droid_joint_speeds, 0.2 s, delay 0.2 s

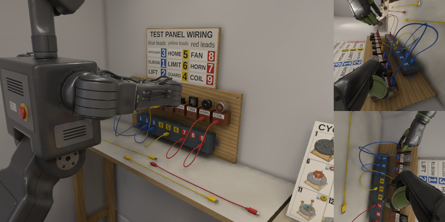R joints 82 -7 -88 105 28 -108 39, 427 107 196, 50 -50 -71, 71 71 0, 16, tips 15 25 124, 15 69 125, 6 43 74, -10 41 66, -21 39 60. L joints 100 73 -109 93 140 -32 -118, 570 331 196, 76 -3 -65, 1 100 -4, 15, tips 15 -26 124, 15 -70 125, 6 -43 73, -10 -40 65, -21 -39 59. Torso joints 411. Base. Camera -296 -762 509, 70 66 -27, 69 -73 1

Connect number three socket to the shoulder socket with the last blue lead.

[0.00, 0.00, 0.00, -0.01, 0.00, 0.01, -0.01, 0.83, 0.000, 0.000, 0.000, 0.000, 0.000, 0.000, 0.000, 0.000, 0.000, 0.000, 0.000, 0.000, 0.000, 0.000, 0.000, 0.03, 0.04, 0.01, 0.04, -0.05, -0.03, 0.05, 0.85, -0.009, 0.077, 0.023, -0.013, -0.069, 0.018, 0.000, 0.001, 0.013, 0.000, 0.000, 0.015, -0.004, -0.003, 0.017, 0.000, 0.000, 0.000, 0.00]
